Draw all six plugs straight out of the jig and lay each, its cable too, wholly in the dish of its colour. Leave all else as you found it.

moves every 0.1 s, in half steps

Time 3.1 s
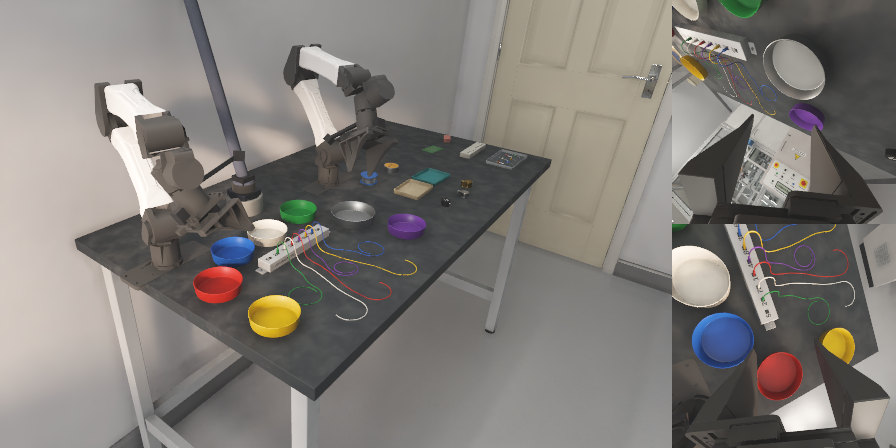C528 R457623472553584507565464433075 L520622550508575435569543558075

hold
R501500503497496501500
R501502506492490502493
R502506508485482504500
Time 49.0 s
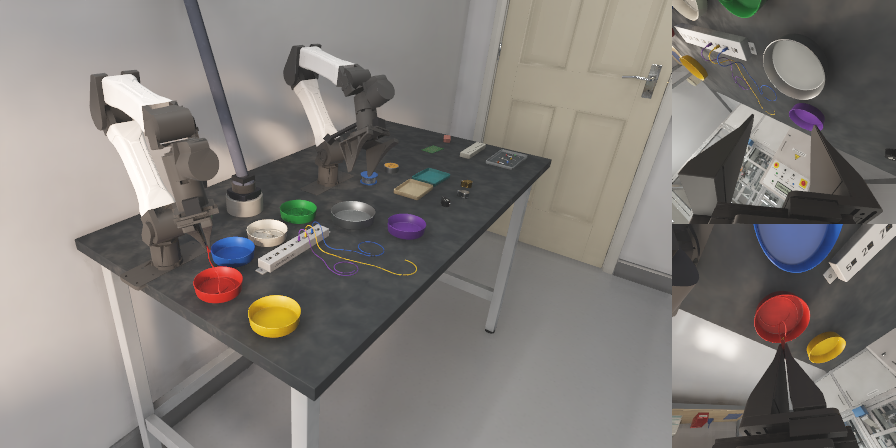C528 R441631461524596484594482530004 L520622550508575435569543558075

R500564510505500503500
R501560503
R506556495500502500500
R511554488
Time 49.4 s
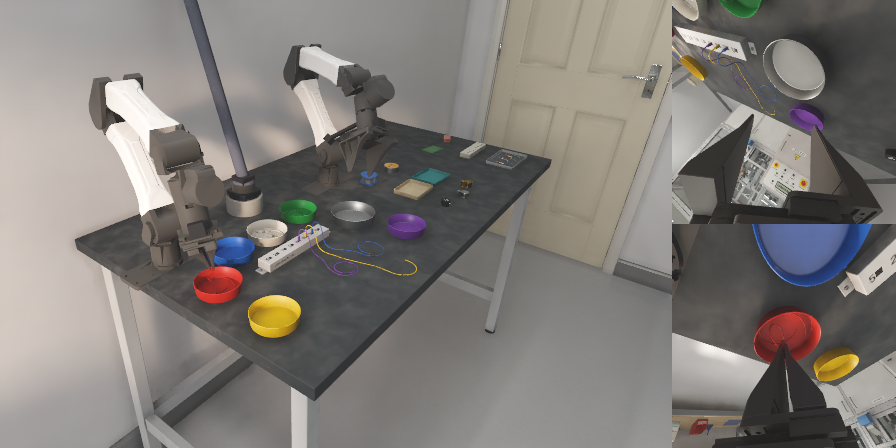C528 R442642460523596485594482529004 L520622550508575435569543558075

R516544487
R517534490
R513522492
R505514496
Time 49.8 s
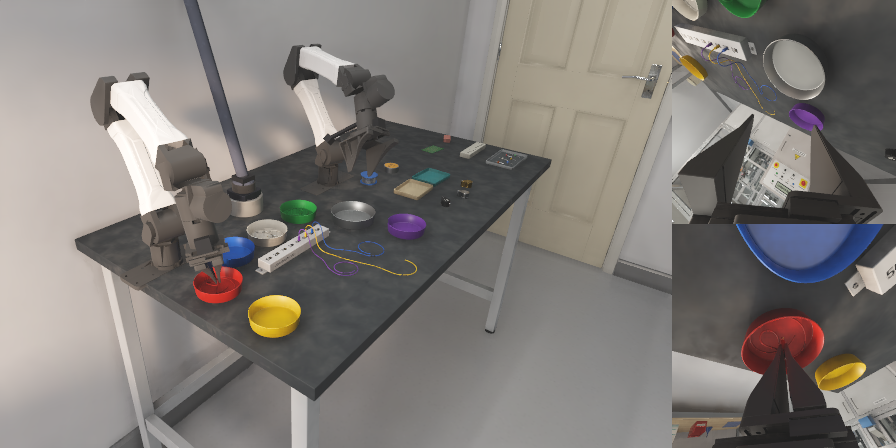C528 R445648458523596485594482529004 L520622550508575435569543558075

hold
hold
R502502501499500502500
hold
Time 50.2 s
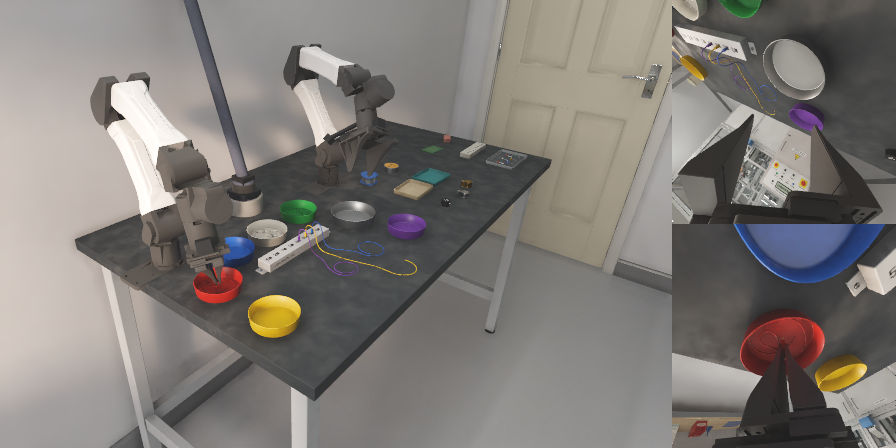C528 R445648458523596484594482529004 L520622550508575435569543558075

hold
R498502499500500500518
hold
hold
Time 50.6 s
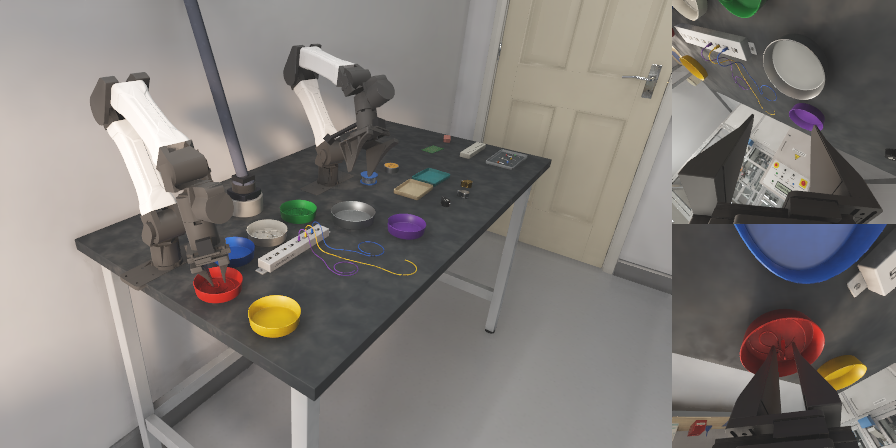C528 R445649458523596484594482529022 L520622550508575435569543558075

hold
R499498502
R501486503
R502468501
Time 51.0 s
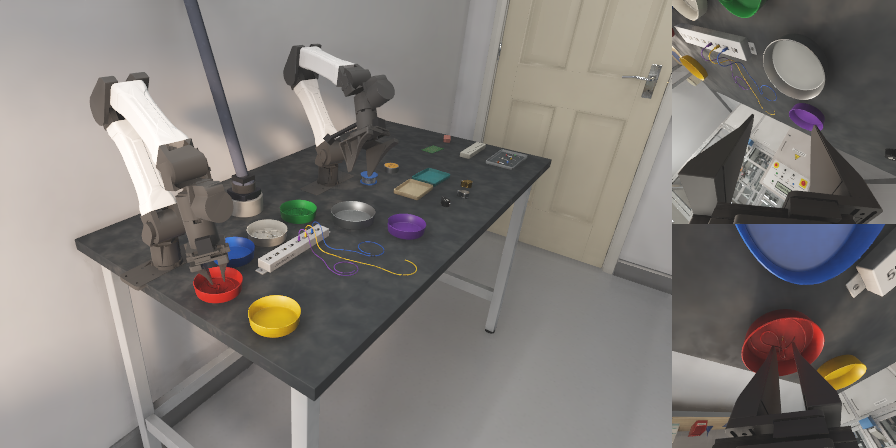C528 R444647459523596485594483529022 L520622550508575435569543558075

R503442499
R505422503498498499500
R521420529492490497500
R538432560487480498500
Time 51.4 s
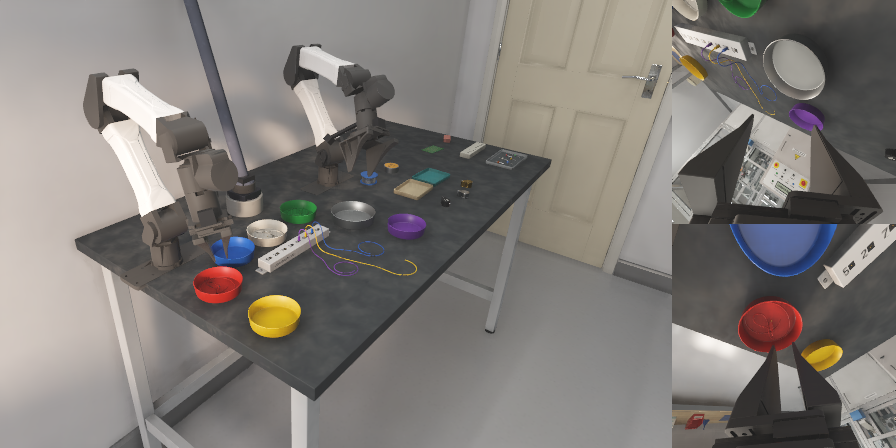C528 R448633462525595483592482534022 L520622550508575435569543558075

R554460588480472498500
R563484599476470496500
R567496604476468496500
R570496606475468497500
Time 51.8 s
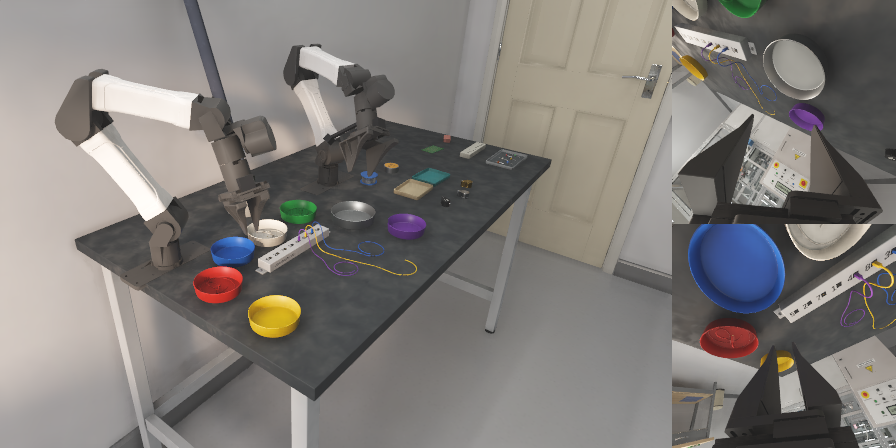C528 R460630482532591475582487556022 L520622550508575435569543558075

R569498611473466496500
R568502613475466495500
R566506609476468496500
R567512597478470497500
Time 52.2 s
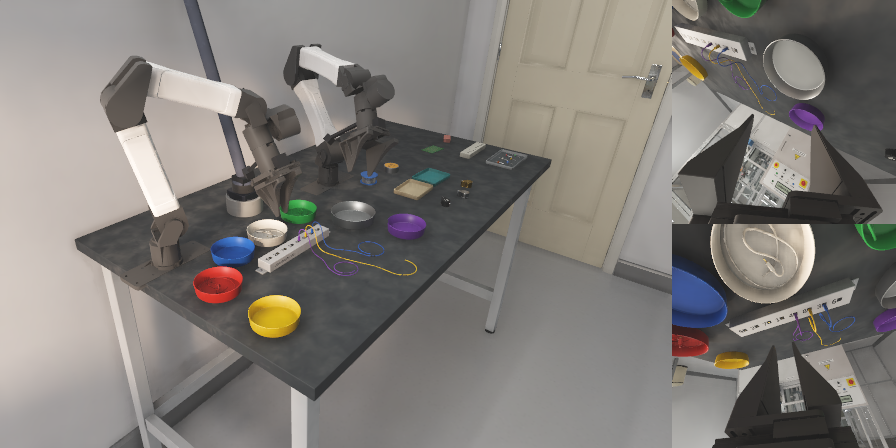C528 R474630503542585468567495574022 L520622550508575435569543558075

R562532562482476498500
R552552524491486499500
R539558496496494499500
R533554487498498499497
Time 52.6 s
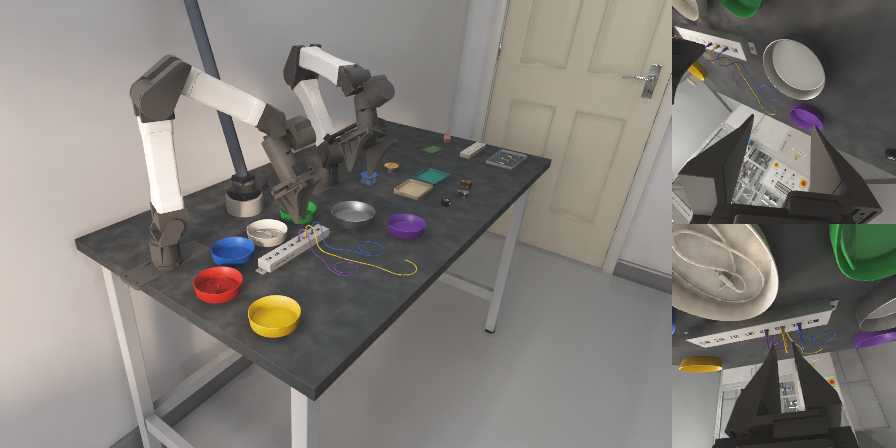C528 R484639508546582466560499580022 L520622550508575435569543558075

R523542484
R515532489
R507522493
R503514495
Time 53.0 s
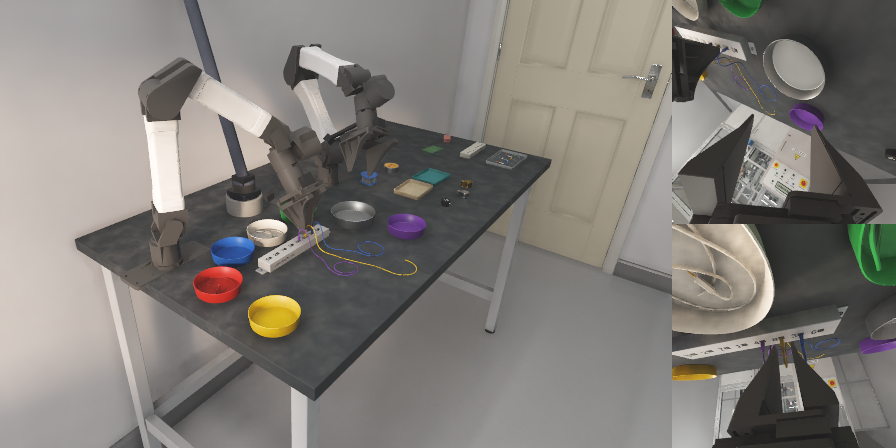C528 R487644506546582466560499580019 L520622550508575435569543558075

R501508496
hold
hold
hold
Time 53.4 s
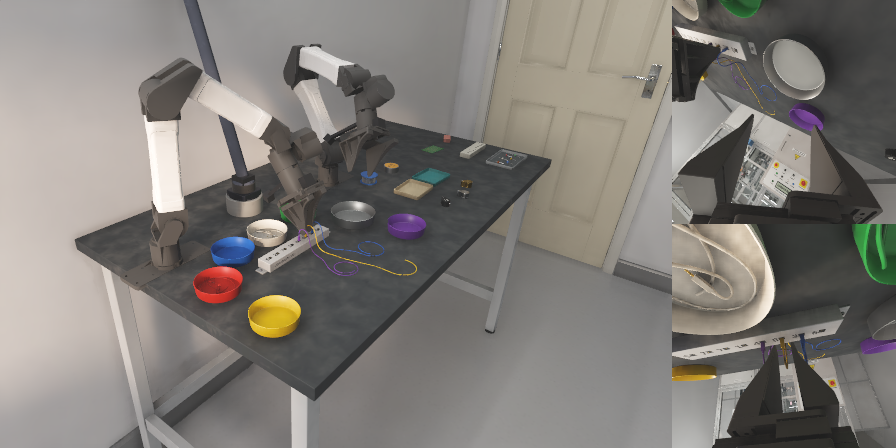C528 R487645506546582466560499580019 L520622550508575435569543558075

hold
hold
hold
hold
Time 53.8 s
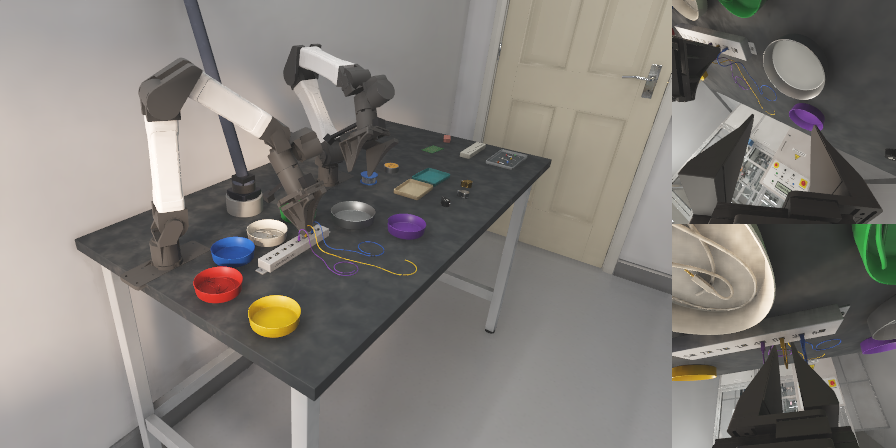C528 R487645506546582466560499580019 L520622550508575435569543558075

R498506499501500503481
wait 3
R500502500
R499498502
R497492501
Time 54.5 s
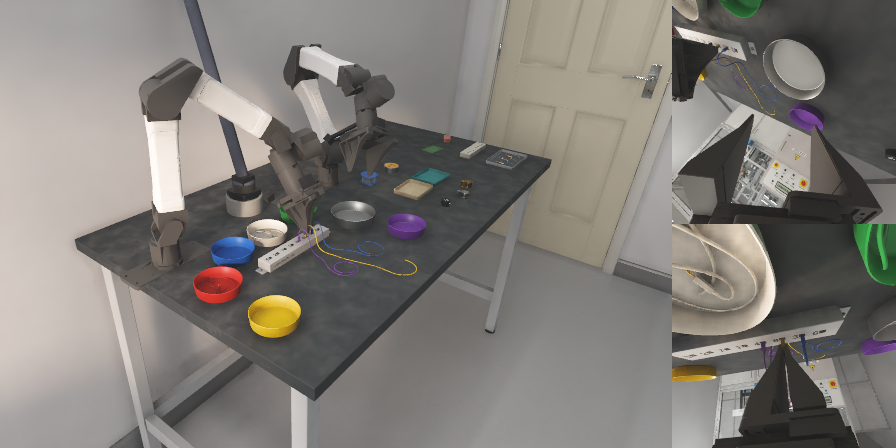C528 R487645506546582467560499580004 L520622550508575435569543558075

R499484497
R499472497
R504458498
R509444494498496496500
